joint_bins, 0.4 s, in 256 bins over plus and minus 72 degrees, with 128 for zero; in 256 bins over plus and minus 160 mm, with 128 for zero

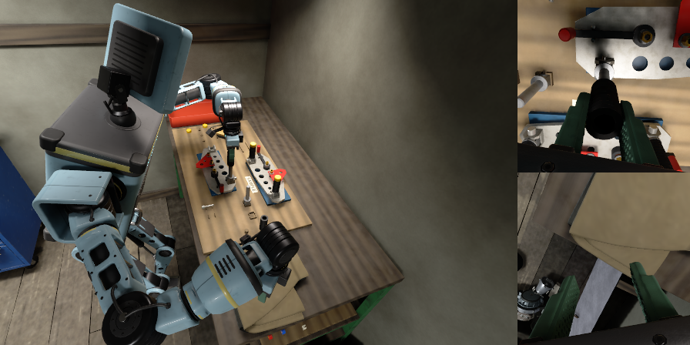R joints 108 61 -71 90 -91 106 -120, 508 -416 204, 0 0 -100, 52 86 0, 52. L joints 118 39 -84 117 -81 97 -94, 413 145 197, 1 0 -100, -12 99 0, 28. Torso joints 450. Base. Camera 401 -733 903, 11 74 -67, 99 -8 9

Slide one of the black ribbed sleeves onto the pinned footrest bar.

128 128 128 128 128 128 128 122 121 129 124 130 119 123 128 1 128 128 128 128
